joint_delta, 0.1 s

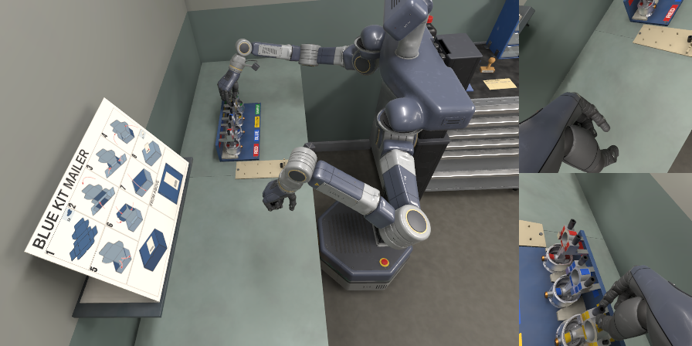R joints 40 75 -58 56 82 -74 -38, 649 -256 156, 3 2 -100, 70 71 3, 0, tips 12 36 124, 16 59 126, 7 44 74, -10 41 66, -22 40 60. L joints 78 87 -63 96 92 -96 -7, 420 372 241, -24 11 -96, -88 40 26, 12, tips 15 -27 124, 15 -65 125, 7 -43 74, -10 -40 66, -22 -39 60. Torso joints 589. Base. Camera 408 928 1074, 9 -64 -77, -100 -3 -9

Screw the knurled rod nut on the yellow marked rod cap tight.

R500500500502500499502507t504495500i499505500m500500499r500500499l500500500 L500500500500500500500499t500500500i499500500m500500500r500500500l500500500 B500500500
